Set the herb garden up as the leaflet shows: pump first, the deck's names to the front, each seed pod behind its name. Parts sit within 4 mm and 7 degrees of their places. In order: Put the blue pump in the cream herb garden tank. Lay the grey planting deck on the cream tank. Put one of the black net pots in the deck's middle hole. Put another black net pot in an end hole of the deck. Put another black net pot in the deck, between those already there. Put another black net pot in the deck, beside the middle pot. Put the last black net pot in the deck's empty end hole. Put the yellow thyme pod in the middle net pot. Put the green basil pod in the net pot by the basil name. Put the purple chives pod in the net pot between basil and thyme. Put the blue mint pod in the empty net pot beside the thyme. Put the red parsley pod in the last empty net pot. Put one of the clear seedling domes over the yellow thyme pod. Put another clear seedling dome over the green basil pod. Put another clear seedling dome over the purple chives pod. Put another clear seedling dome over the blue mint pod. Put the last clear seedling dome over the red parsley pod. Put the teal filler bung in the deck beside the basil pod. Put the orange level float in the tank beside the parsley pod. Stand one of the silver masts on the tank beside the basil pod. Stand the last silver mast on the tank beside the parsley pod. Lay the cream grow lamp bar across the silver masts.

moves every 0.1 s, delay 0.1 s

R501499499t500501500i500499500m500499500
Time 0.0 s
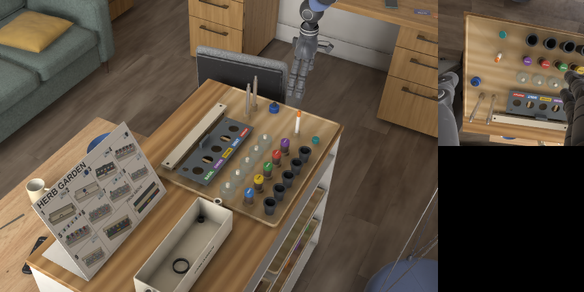C543 R573772630499600500460500408152t500408677i515590678m485590678e656655696

R500502501t500509500i500491500m500491500
R498506505t500512500i500488500m500488500
R496513512t500511499i500489499m500489499
R495519518t500508499i500490499m500490499
R494521521500499500500t500506500i500489500m500489500
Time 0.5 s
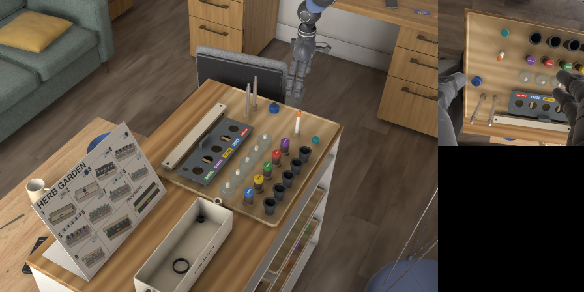C543 R572777634500600500460500408132t500422677i515576678m485576678e656658697

R494521521t500506500i500488500m500488500
R494522521t500506500i500488500m500488500e498513508
R494522521501499501500t500507500i500488500m500488500
R494521521t500508500i500488500m500488500
R494522521500499500500t500509500i500488500m500488500
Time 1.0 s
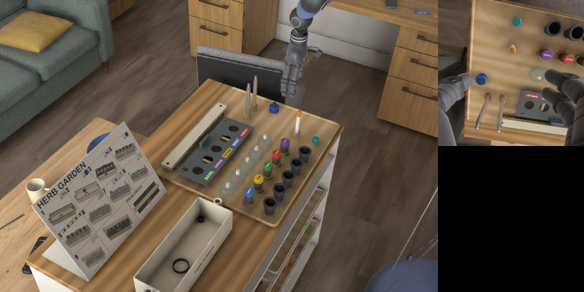C543 R568789646500600500462500408104t500432677i515558678m485558678e655665702

R494522521500499500500t500509500i500488500m500488500
R494522522501499500500t500509500i500488500m500488500
R494521521501499501500t500510500i500488500m500488500e497514506
R494521521501499501500t500510500i500489500m500489500e497514506
R495522521t500511500i500495500m500495500
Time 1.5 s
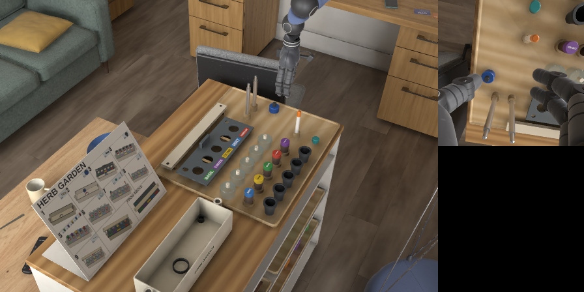C543 R564801658500600500463500407071t500446677i515540678m485540678e653672706

R494522521500499500500t500512500i500496500m500496500e497528513
R494522521t500512500i500498500m500498500e498532515
R494523521500499500500t500502499i500496499m500496499
R494523520501499501500t500510498i500490498m500490498
R495523518501499501500t500504500i500498500m500498500
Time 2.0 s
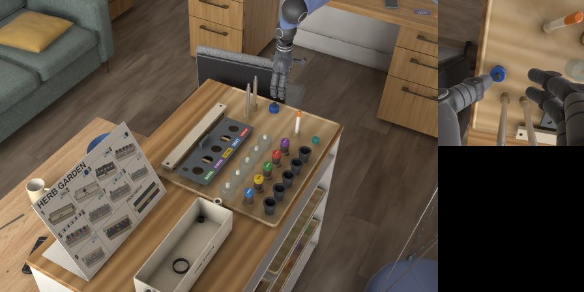C543 R560814670501600499465500406051t500460676i515533678m485533678e652684711

R495524518t500512498i500494499m500494499
R495525517500499500500t500499501i500505501m500505501e496529508
R496523513i500505501m500505501e497531509
R498519507e497523506
R500510503501500501500e497512502
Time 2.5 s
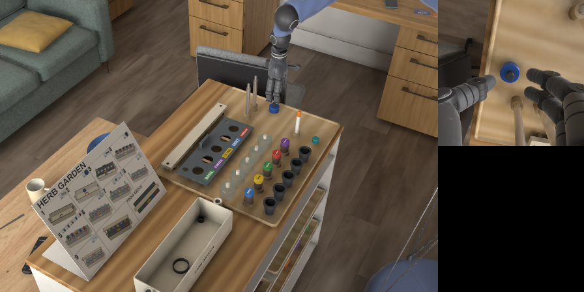C543 R557827679501600499466500406045t500465676i515533678m485533678e650696715

R501503500
hold
hold
hold
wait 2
R501497497
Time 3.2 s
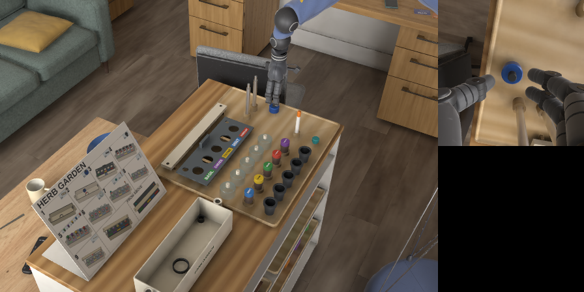C543 R557829679500600500466500406047t500464677i515534678m485534678e650698715

hold
hold
hold
R500504500
R499510501
R500518500
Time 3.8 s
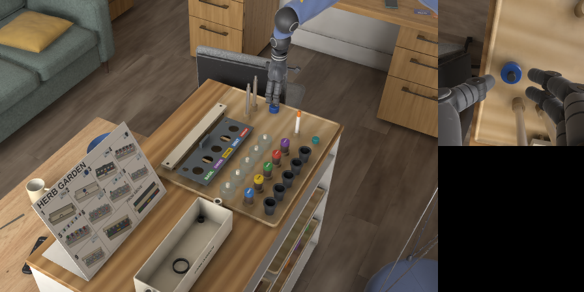C543 R557830679500600500466500406047t500464677i515534678m485534678e650698715

R500523499t500504500i500496500m500496500
R501520499t500505500i500495500m500495500
R501513499t500505500i500495500m500495500
R501505499t500505500i500495500m500495500
Rt500505500i500495500m500495500
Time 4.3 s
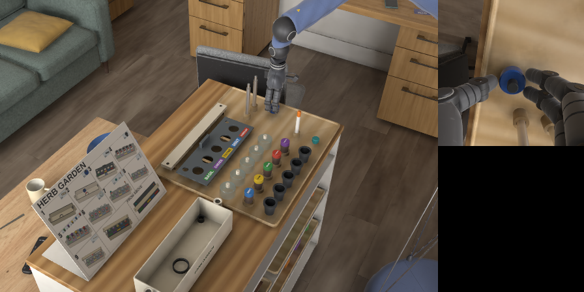C543 R557839680500600500466500406039t500468677i515530678m485530678e648705715

Rt500501500i500495500m500499500
Rt500503499i500498499m500497499
R500498498t500509497i500494498m500493498
R500493496t500515495i500491497m500489497
R499488491t500515495i500490497m500489497e497494496
R498483478t500515495i500489496m500488496e492490491
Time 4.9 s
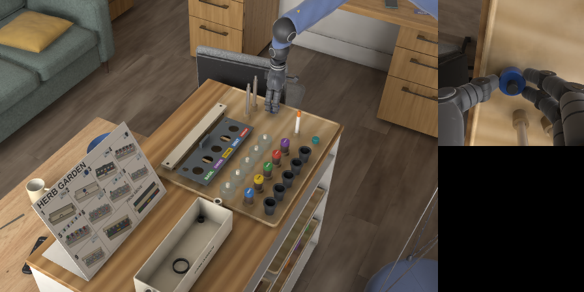C543 R557840679500600500466500406032t500472676i515527678m485527678e648705715

R496481464500499500500
R494482453500498500500i500489497
R493483449
R493484447500498499500e477494478
R493485448e476493476
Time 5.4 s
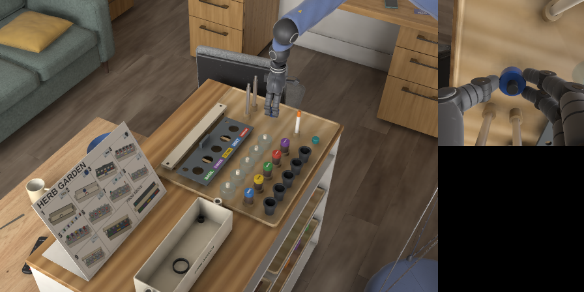C543 R555831660500600500468500405032t500472676i515526678m485527678e642700709

R493485447500498500500e476494475
R493485447500498500500e477496475
R494485447500498500500e478495474
R493485447500498500500e477496472
R493485447500498500500e478496472
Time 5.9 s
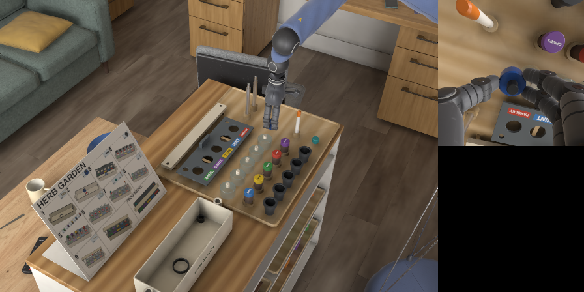C543 R552825636500600500471501404032t500472676i515526678m485527678e630695695

R493486448500498500500e479496471
R493485447499498500500e479496469
R494485448499498500500e479496467
R493485448500498500500e480496467
R494486448500498500500e480497465
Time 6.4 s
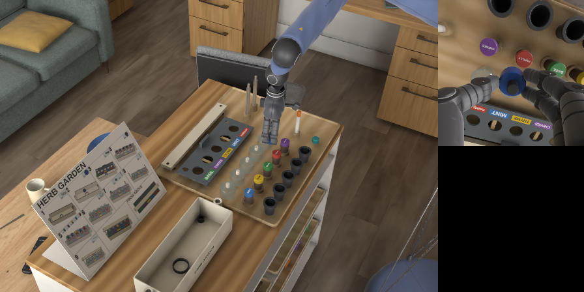C543 R548817605500600500475500403032t500472676i515526678m485527678e619692678

R494486450e482497466
R494487455500499500500e485498469
R496491468e489501478
R498494479e493501486
R499496490
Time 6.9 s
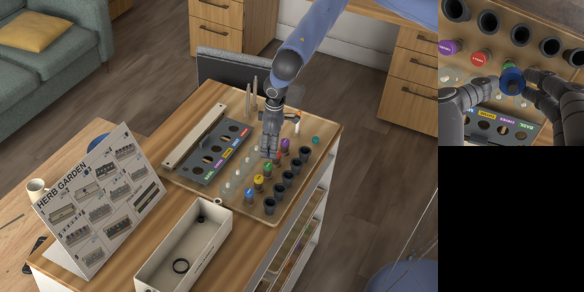C543 R545811583501600501477501403032t500472676i515526678m485527678e610690661

hold
hold
hold
B500502500
B501507499
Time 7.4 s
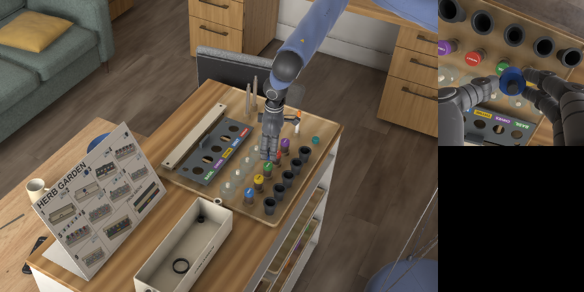C543 R545810580501600500477500403032t500472676i515526678m485527678e610689659

B502515498
B504523497
B505531496
B506538495
B507544494
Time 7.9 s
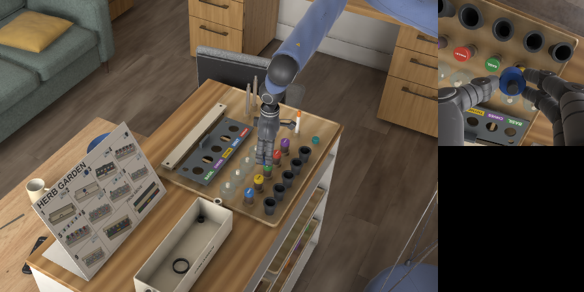C543 R540810573500600500476500403032t500472676i515526678m485527678e605689651

B508551493
B508557493
B509563492
B510566492
B511569491
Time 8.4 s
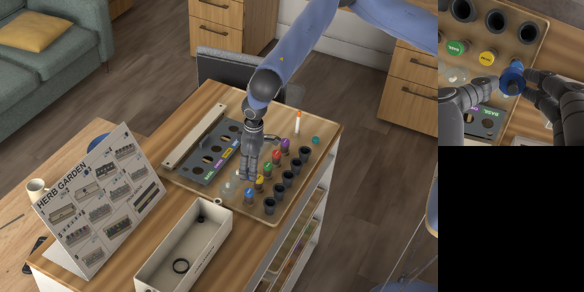C543 R526810554500600500474500404032t500472676i515526678m485527678e593689631

B511570491
B511571491
B511573491
B511572491
B511570491
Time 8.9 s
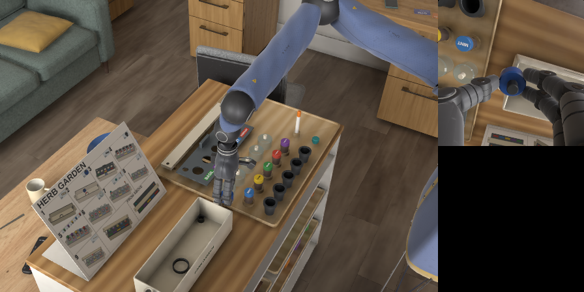C543 R505810529501600500471500404032t500472676i515526678m485527678e576689604

B510567492
B510563493
B509559493
B508554493
B508549493
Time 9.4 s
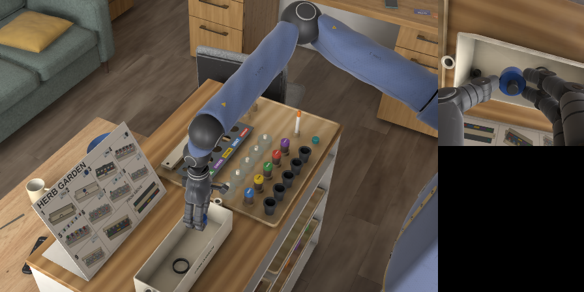C543 R486811506501600500468501405032t500472676i515526678m485527678e558689579

B507542495
B505535496
B504527496
B503520497
B501511499
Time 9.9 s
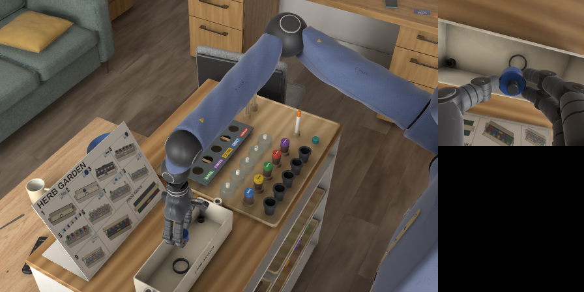C543 R474811493501600500466501406032t500472676i515526678m485527678e548689564

hold
hold
hold
hold
hold
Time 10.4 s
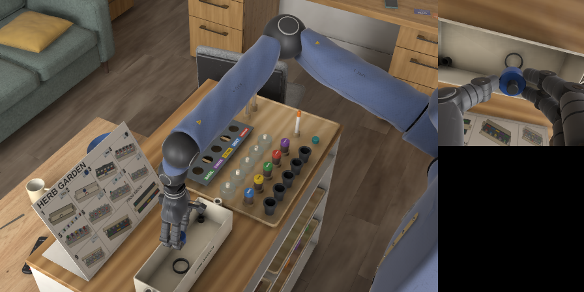C543 R472810491500600500466500406032t500472676i515526678m485527678e546689562

hold
hold
hold
R500504498
R500512498
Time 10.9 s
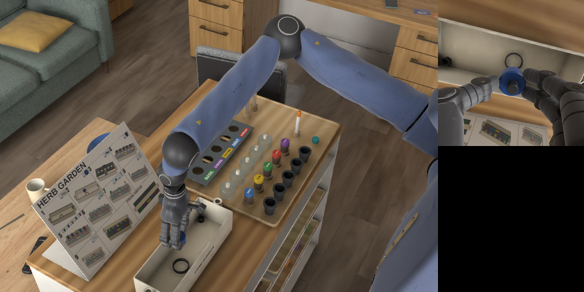C543 R472810491501600500466500406032t500472676i515526678m485527678e546689562

R501524497
R501533497500499501500
R501538496e491527499
R500537497e492524498
R500527497
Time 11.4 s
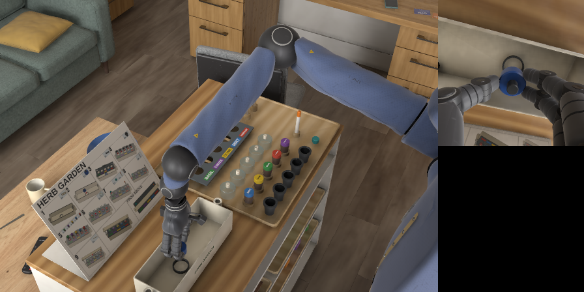C543 R472824490500600500467500406032t500472676i515526678m485527678e543698562

R501516498
R501506498
hold
R500499499
hold
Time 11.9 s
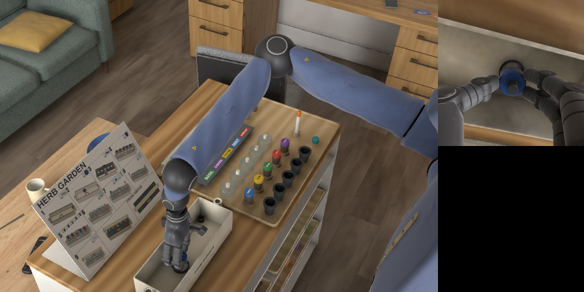C543 R472833489500600500467500406032t500472676i515526678m485527678e541704561

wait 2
R501503498
R501507498
R500510498
R500510499
R501509499
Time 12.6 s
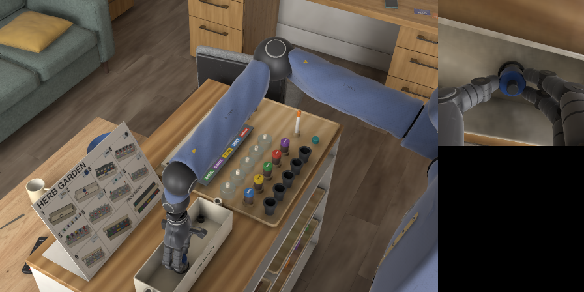C543 R472836489500600500466500406032t500472676i515526678m485527678e541706561

R501507499t500511497i500491498m500491498
R500506498t500504499i500497499m500497499
R500505498t500499500i500501500m500501500
R501503498t500498500i500502500m500502500
R501500499t500497500i500503500m500503500
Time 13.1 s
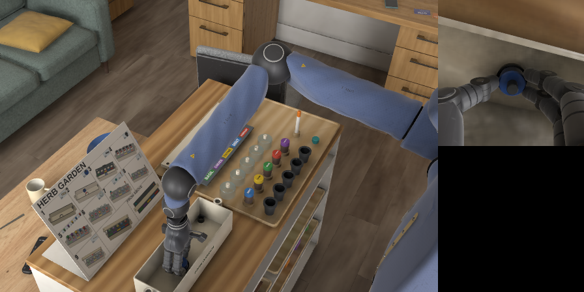C543 R472841489500600500466500406035t500471676i515528678m485528678e540709561

Rt500496500i500504500m500504500
hold
hold
R500492499t500499500i500502500
R500482499500499500500t500504500i500496500m500496500e502488499
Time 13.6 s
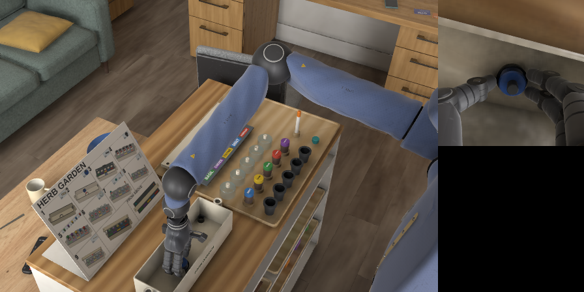C543 R472841489500600500466500406043t500466677i515532678m485532678e540709561

R501467500500498500500t500505500i500495500m500495500e505477500
R501455504500497500500t500505500i500495500m500495500
R502452516499493499500t500505500i500495500m500495500
R504458530498489498500t500501500i500499500m500499500
R505471544497487498500t500504499i500496499m500496499e525479527
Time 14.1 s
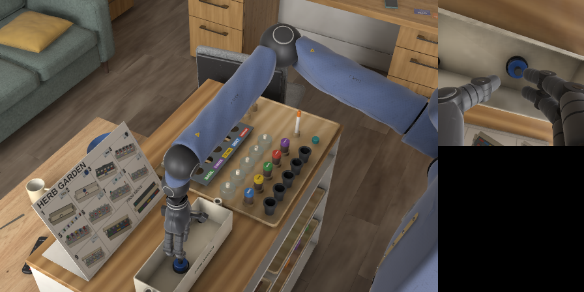C543 R473822494500600499474499403031t500473676i515526678m485526678e545697564

R506484553497485499500t500502500i500498500m500497500e527486531
R507495556497484499500t500505499i500496499m500496499e525495531
R507500556497483498500t500510497i500493498m500493498e523497528
R507502556497482498500t500502500i500499500m500499500e521498524
R507503556497481499500t500496501i500502501m500502501e520499522
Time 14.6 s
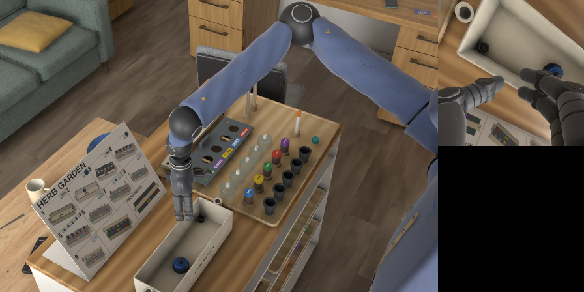C543 R476817523503600494503494400017t500481674i515520677m485520677e558690580

R508503555497481499500t500494502e518498518
R507502556497481499500e515497514
R507502556497481499500e512498511
R507502555497481498500e509501509
R507502556497481498500e508511512
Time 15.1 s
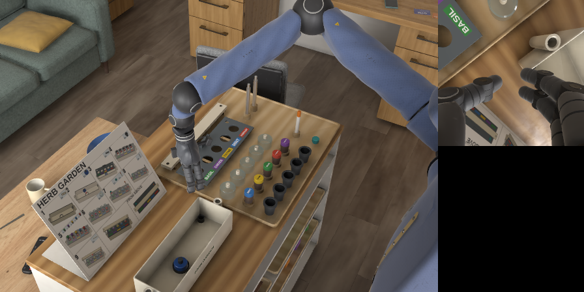C543 R479818550508599490534488407025t500475676i515523678m485523678e568687590

R506503555497481499500e506515512
R507504555497481499500e504518511
R507502556498481499500e499513505
R507503556498482499500e495508499
R507502556498483499500e492504495
